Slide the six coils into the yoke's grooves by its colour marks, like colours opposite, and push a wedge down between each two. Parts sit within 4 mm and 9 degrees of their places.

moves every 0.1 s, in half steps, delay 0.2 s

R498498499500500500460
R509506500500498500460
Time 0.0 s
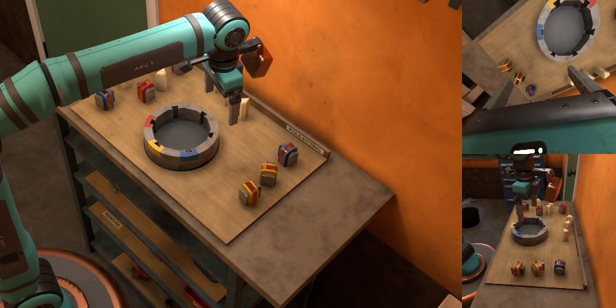C549 R500747499500600500452500588110

R527516501500496500460
R567542502500492500463
R613572503500488500500
R648596504500484500500
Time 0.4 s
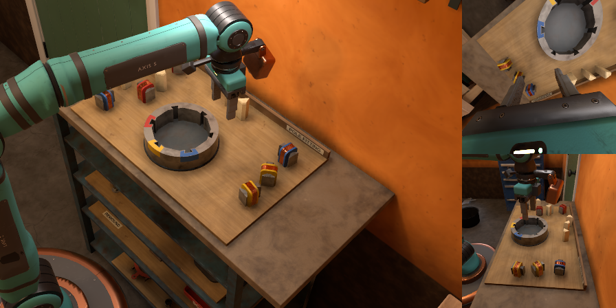C549 R502749499500600500451500587052

R664608507500482500500
R653604504501484498500
R632598504501486498500
R596574502500490497500
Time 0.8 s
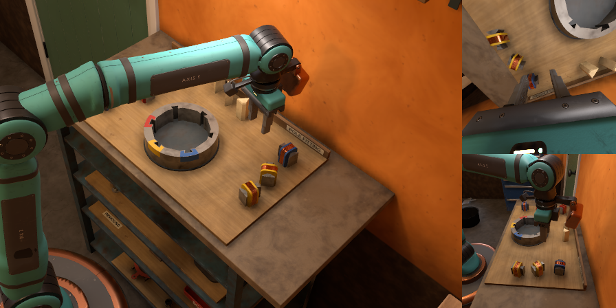C549 R527765501499600500443500582044

R559548501
R527522501500496497500
hold
hold
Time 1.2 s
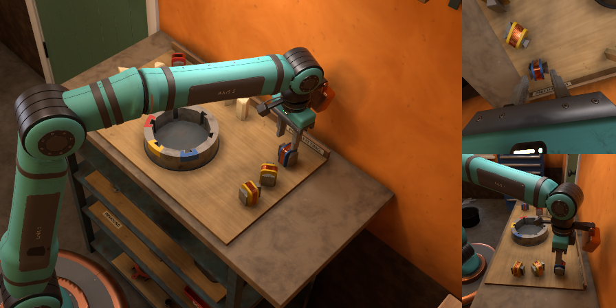C549 R543778501500600500439500579044

R500498500
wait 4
R496496499
R496494499
hold
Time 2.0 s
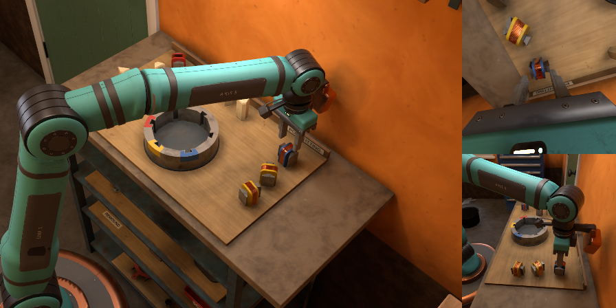C549 R544778501500600500438500579044

hold
hold
R500510500
R500522500
R502530501
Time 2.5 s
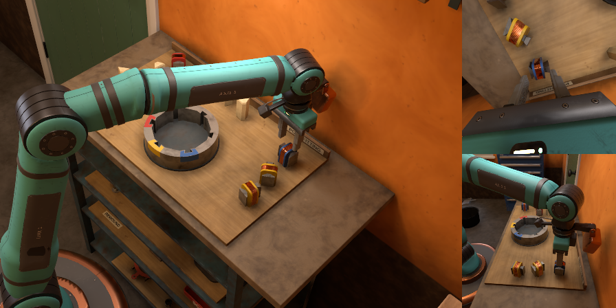C549 R544778501500600500438500579044

R500530500
R500522500
R497512500
R497504500
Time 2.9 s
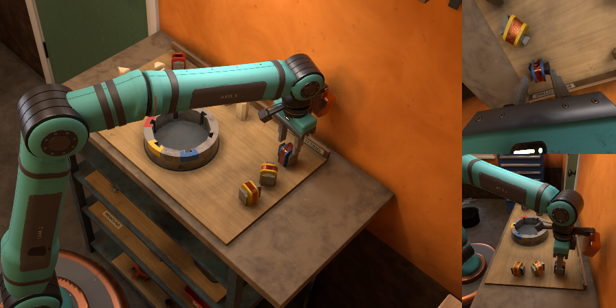C549 R545783501500600500438500579044

R497500500500502500460
R498498499500502500460
R498498499500500500462
hold
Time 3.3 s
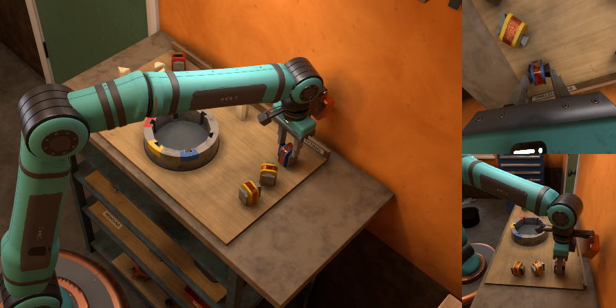C549 R544785501500600500438500579038

R498496499
R497484500
R490466503500502500500
R460432515500506500500
R422406528500510500500
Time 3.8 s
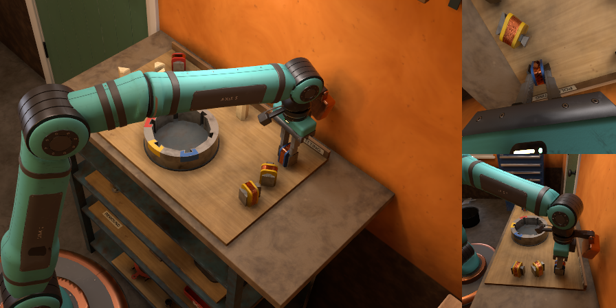C549 R545784501500600500438500579024

R382410543500514500500
R356434553500520500500
R342466560500524500500
R339484562500524500500
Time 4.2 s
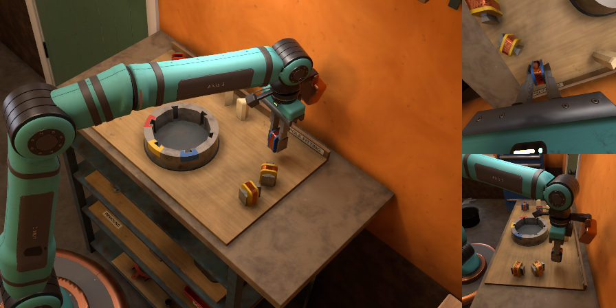C549 R534772505500600500443500582024

R338494563500524500500
R338496561502524501500
R338496561502524501500
R344496559502524501500
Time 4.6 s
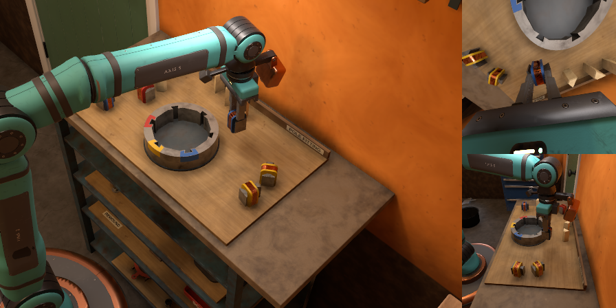C549 R507768516500600500455501589024

R363498552500522500500
R387500542500518500500
R422504528
R455506515502506501500
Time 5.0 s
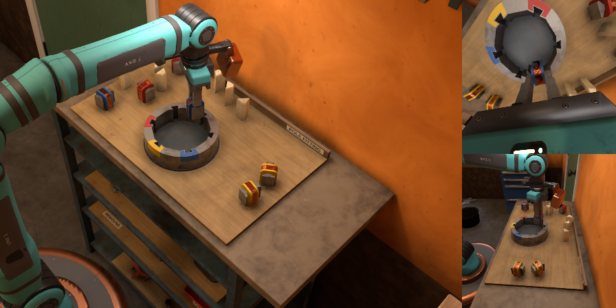C549 R481768526501600500467500595024

R479506506
hold
hold
hold
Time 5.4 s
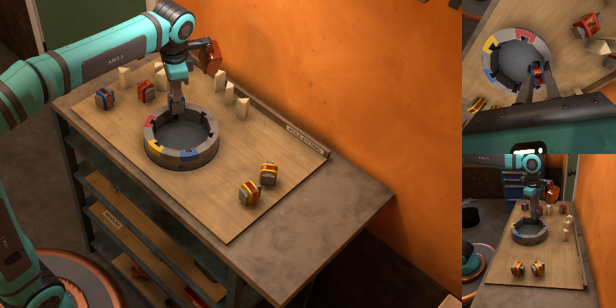C549 R470769530501600500472500596024

R501502498500502500500
R502508499
R502518499
R501524498502502501500
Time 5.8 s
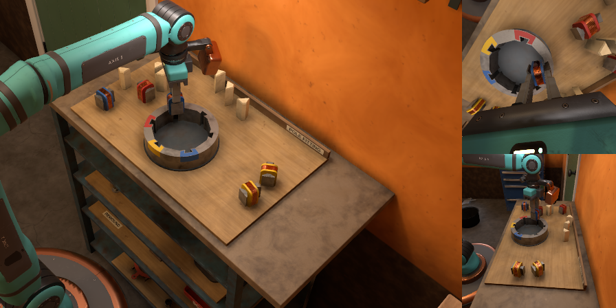C549 R470770530500600500473500596024

R499536498
R499544498
R499546498
R499542498
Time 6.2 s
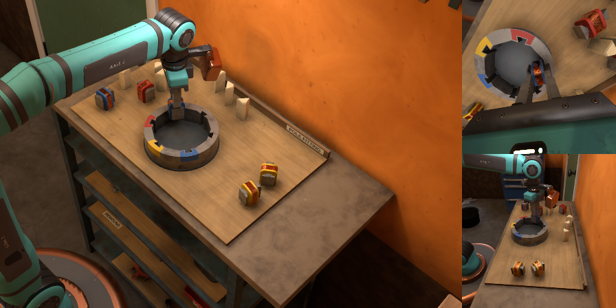C549 R470775530500600501474499597024

R499532498
R499520498
hold
hold
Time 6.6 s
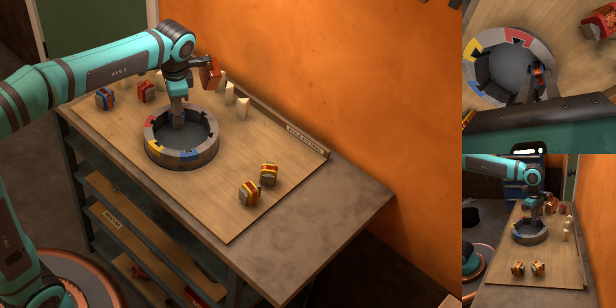C549 R471783530500600501474499597024

hold
R498502499500500500520
hold
hold
R501498498
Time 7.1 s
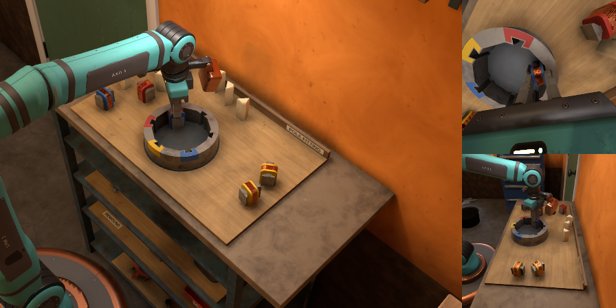C549 R470784530500600501474499597029

R501490498
R498476499
R483462516500492500500
R457458542498480499500
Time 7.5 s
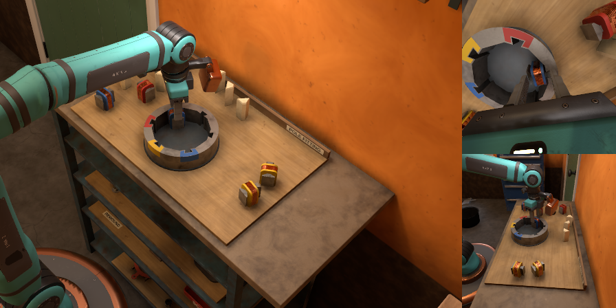C549 R471783530500600501474499597044

R429466574498464499500
R407480601500446500500
R400492605500440500500
R408496595500442500500
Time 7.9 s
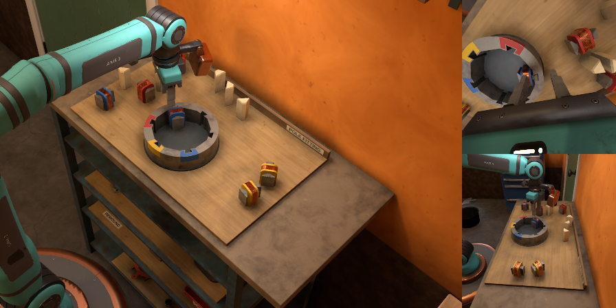C549 R463777538500600500461500592044

R430500572500456500500
R455508544502470501500
R476508522
R490506508501494501500
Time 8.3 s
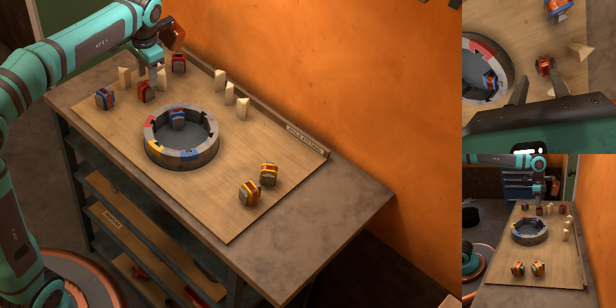C549 R449777554501600499434501575044

hold
hold
hold
hold
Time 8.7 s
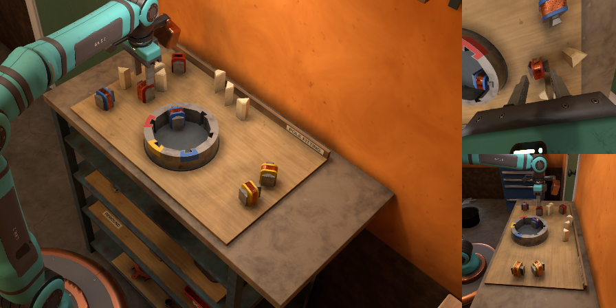C549 R447779556500600500431500572044

hold
hold
R500498494
hold
hold
R500496497
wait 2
R500510497
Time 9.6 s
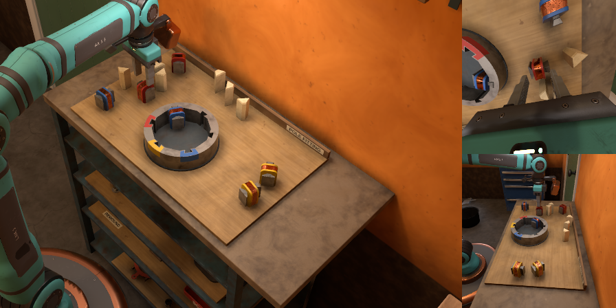C549 R447779556500600500431500572044

R501522499
R501528499
R501526499
R500518497
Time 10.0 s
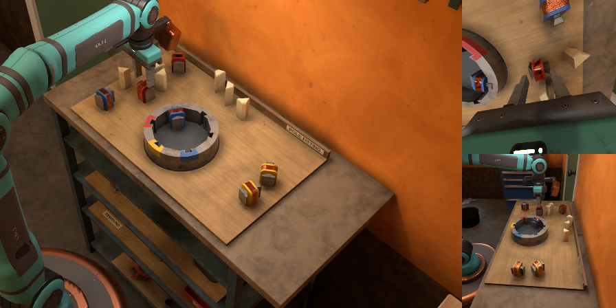C549 R447781556500600500431500572044

R500510497
R500504497
R500502497500500500460
R499500499500500500460
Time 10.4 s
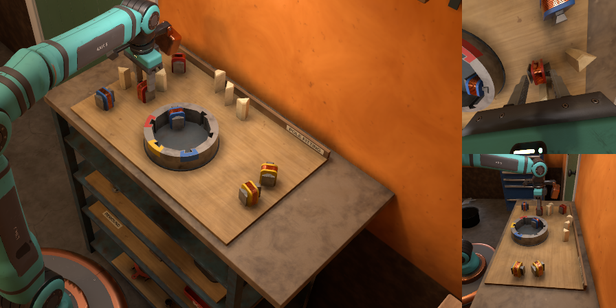C549 R447784556500600500431500572044

R499498499500500500462
hold
R500494497
R500484497
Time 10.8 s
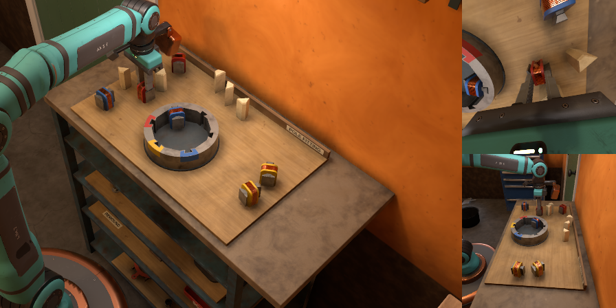C549 R447785556500600500431501573024

R500466494501498501500
R507432476500488500500
R515402450500476500500
R531390407500462500500
R543402373500452500500
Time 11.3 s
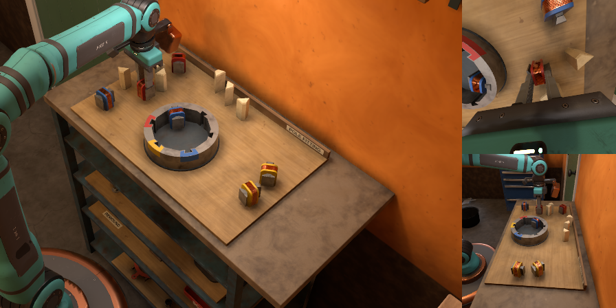C549 R448780555500600500430500571024

R551436354500446500500
R549470358500446500500
R541504383500452500500
R529524413499460498500
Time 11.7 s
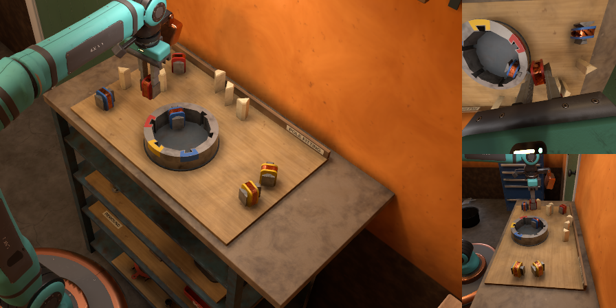C549 R454764537500600500414500551024

R518534448499472498500
R508528474
R502516491500494500500
hold
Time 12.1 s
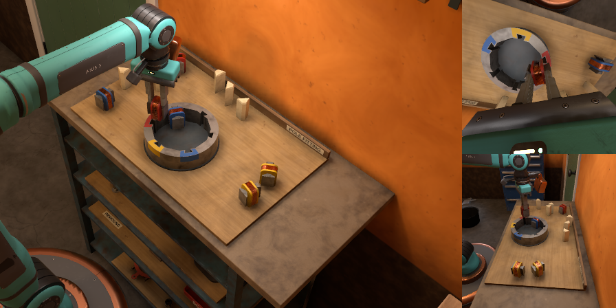C549 R460767520500600500404500527024

hold
hold
R500502498500500498500
R500508498
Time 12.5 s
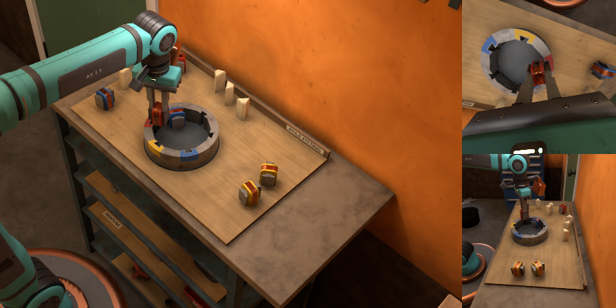C549 R461770519500600500403500525024

R498518499
R498524499500500498500
R498536499
R500544498
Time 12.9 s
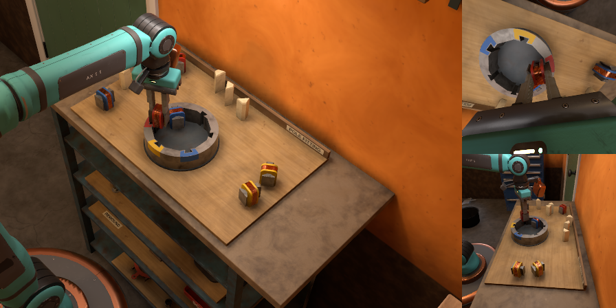C549 R461772519501600500403501525024

R500546498
R500542498
R498532499
R500520498
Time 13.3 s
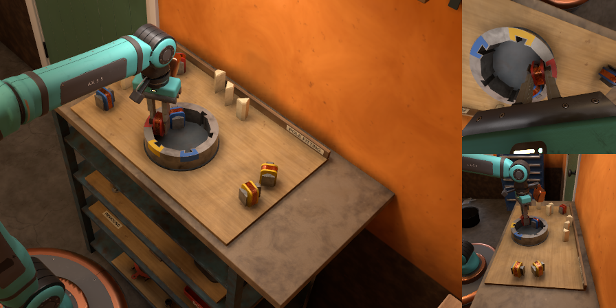C549 R461780519502600500403502525024

hold
R500502498
hold
hold
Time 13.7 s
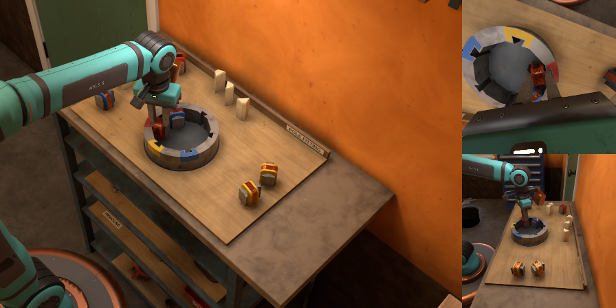C549 R461784519502600500403502525024

R500500498500500500520
hold
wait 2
R498492499
R496478499
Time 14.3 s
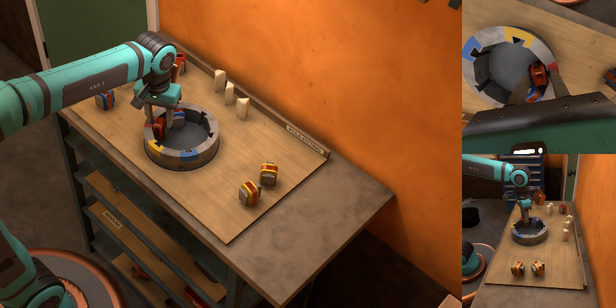C549 R461784519501600500403502525044

R484468508500492500500
R462468522500480500500
R436476540500460500500
R412486557500438500500
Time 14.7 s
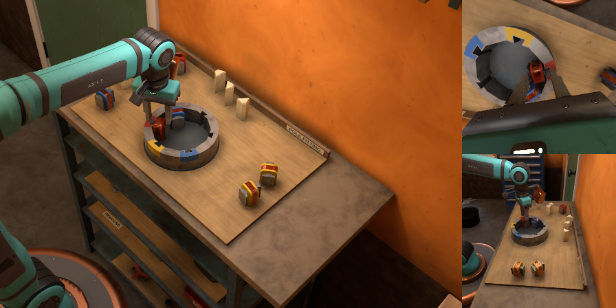C549 R459781520501600500403502523044

R396492566500420502500
R389496571500410502500
R388498572500408502500
R391498571502410502500
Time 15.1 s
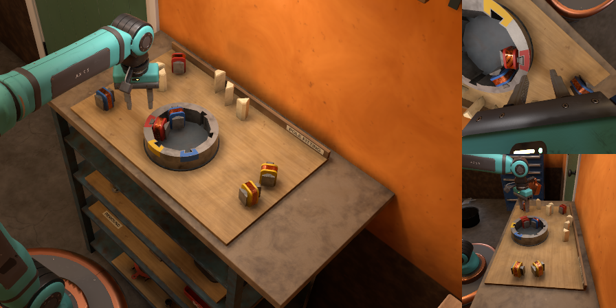C549 R445779530502600500401502486044

R399498565501416503500
R415498555501428503500
R435500540499446502500
R458500524500468503500
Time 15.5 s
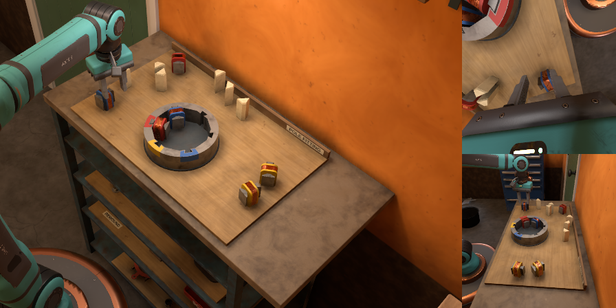C549 R427778542501600500421501438044

R477498511500484503500
hold
hold
hold
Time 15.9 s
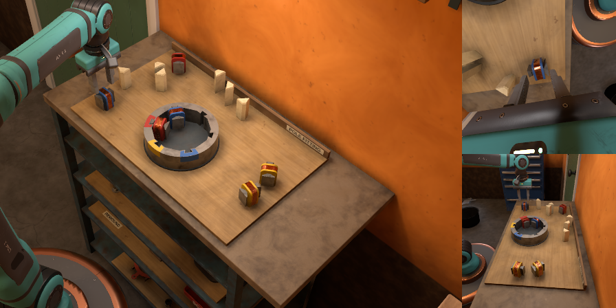C549 R420779546500600500435500424044

R500510500
R500522500
R500528500
R499526498
R499518498
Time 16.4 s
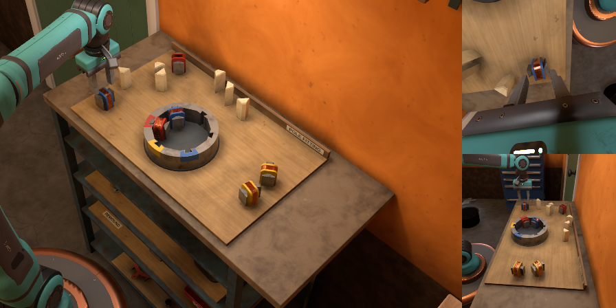C549 R420780547500600500435500424044

R499512498
hold
R499502498500498500460
R499498498500498500460
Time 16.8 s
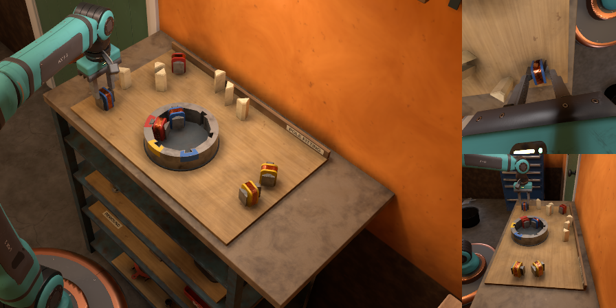C549 R420784547500600500435500424044

R500498497500500500460
R500498497500500500476
R500496497
R502486496
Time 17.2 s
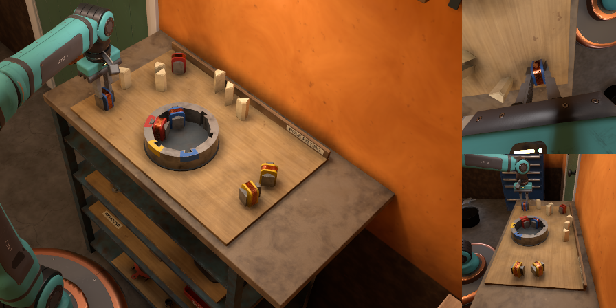C549 R420785547500600500436500424024

R508470491500504500500
R525438477502516499500
R546410461502532499500
R564400449501554499500
R574410441500572500500
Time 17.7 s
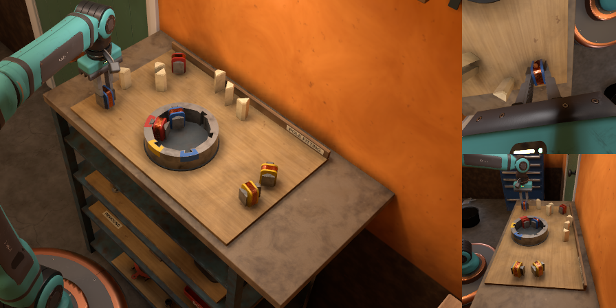C549 R421781546500600500433500425024

R578440437500584500500
R580468436498590499500
R580486435498590499500
R580494435499590497500
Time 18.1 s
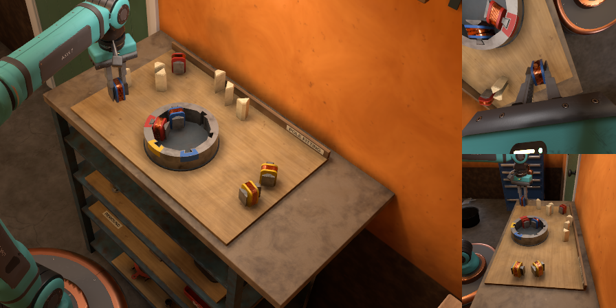C549 R433766537499600500411500455024

R580496434500590498500
R580496435500590498500
R580496436500590498500
R581496436500590498500
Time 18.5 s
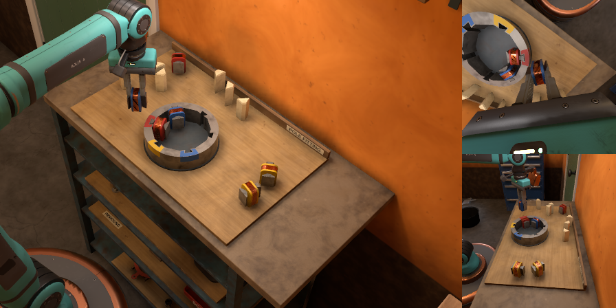C549 R447765526500600500400500507024

R581498435499590498500
R579498435500590500500
R578498436500588500500
R575498440499584499500
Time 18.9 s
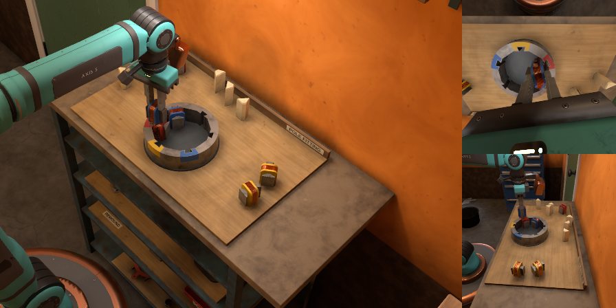C549 R461765515500600500418500557024

R565506447498572499500
R553516458498558499500
R534522472498540499500
R519520484498524499500
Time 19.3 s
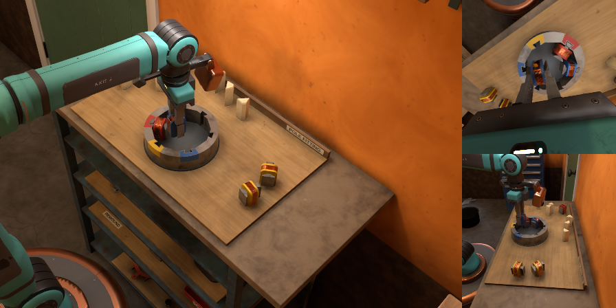C549 R474765505500600500455499589024

R507512492
hold
hold
hold
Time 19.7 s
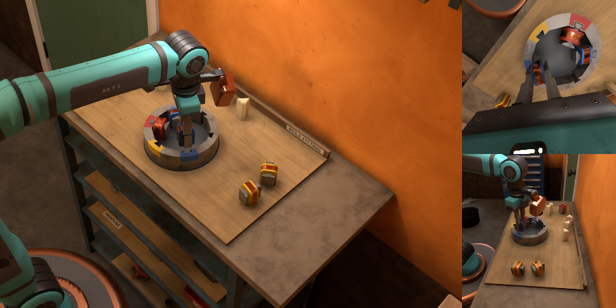C549 R479769501500600500473500596024

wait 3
R498496499
hold
hold
R498502501502500499500
R498508501
R498516501
R498524499
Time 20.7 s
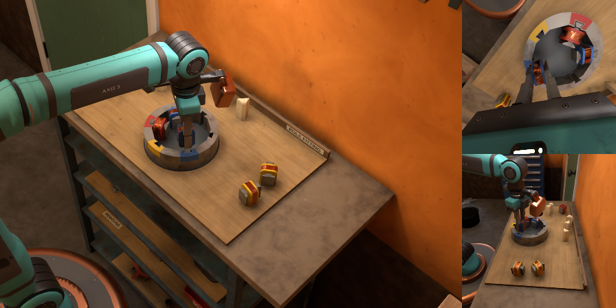C549 R479770501500600500473500596024

R500536500
R500544500
R498546499
R498542499
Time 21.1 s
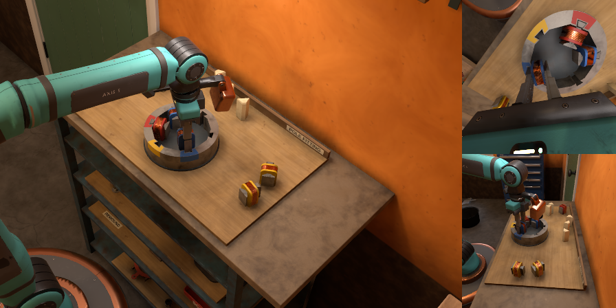C549 R479774502500600500473500596024

R498532499
R498520499
hold
R499500498
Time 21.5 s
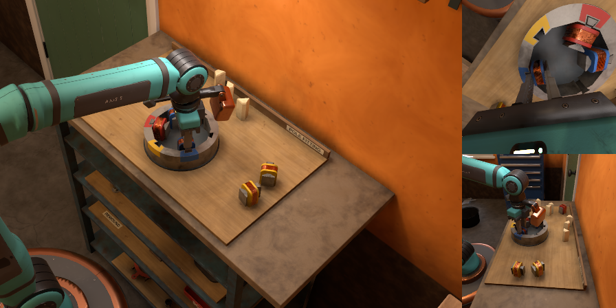C549 R479783502500600500473500596024

hold
hold
R498500499500498500520
hold
hold
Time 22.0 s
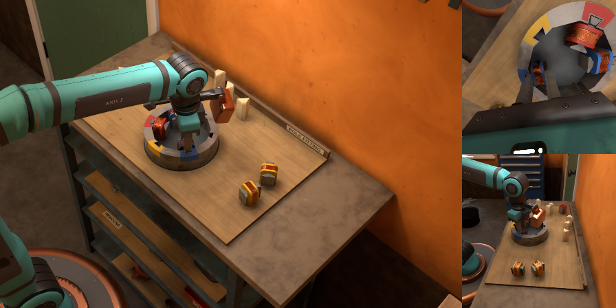C549 R479784502500600501473499596024

hold
hold
hold
R499492498
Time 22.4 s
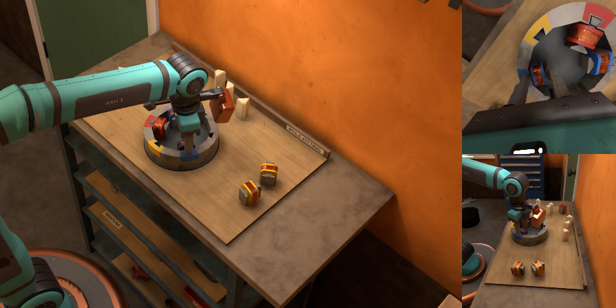C549 R479784502500600500472500596044

R499478498
R508468494500504500500
R526468491500508500500
R560476480500516500500
R599486465500522500500
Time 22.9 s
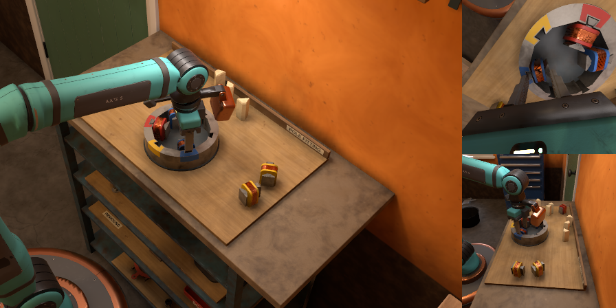C549 R480781501500600501473500596044

R631494454500530500500
R648498447500532500500
R653498446498534500500
R651498446498534500500
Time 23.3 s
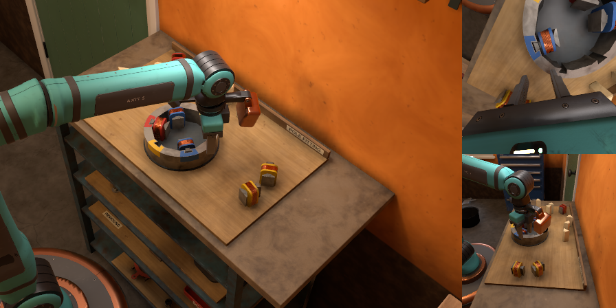C549 R497779496500600501487499599044

R637498450498532498500
R616498457498526498500
R585498469500518498500
R553498482500512498500
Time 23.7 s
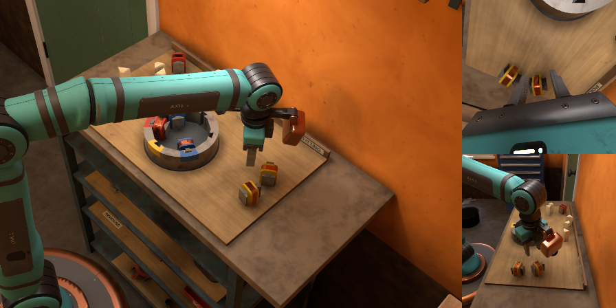C549 R522779487499600500506500600044

R525498489
hold
hold
R500498500
